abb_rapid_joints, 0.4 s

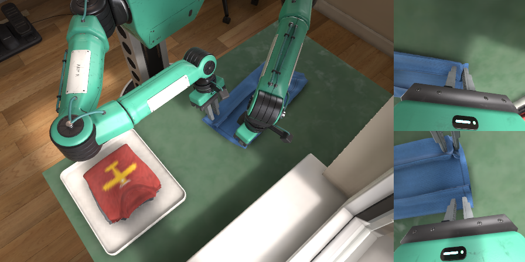R joints 88 43 -92 131 -109 87 86, 468 -134 23, 27 2 -96, 6 -100 0, 16. L joints 99 -5 -109 64 116 -80 -113, 600 -128 17, -17 -2 -99, 5 -100 1, 16. Torso joints 469. Base. Camera 834 -524 846, -38 32 -87, 69 72 -3
T_ROB_R: MoveAbsJ [88.1,42.5,-92.2,130.9,-109.1,87.0,85.9], vmax, fine, tool0;
T_ROB_R: g_MoveTo 15.9;
T_ROB_L: MoveAbsJ [98.8,-4.8,-108.6,64.0,115.9,-79.9,-113.5], vmax, fine, tool0;
T_ROB_L: g_MoveTo 16.4;
Set_torso [469.0];
Set_base [0.0,0.0,0.0];

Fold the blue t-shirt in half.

T_ROB_R: MoveAbsJ [87.8,41.8,-92.2,130.5,-109.2,87.0,86.2], vmax, fine, tool0;
T_ROB_R: g_MoveTo 9.9;
T_ROB_L: MoveAbsJ [98.8,-4.2,-108.8,64.9,115.6,-79.8,-113.3], vmax, fine, tool0;
T_ROB_L: g_MoveTo 10.8;
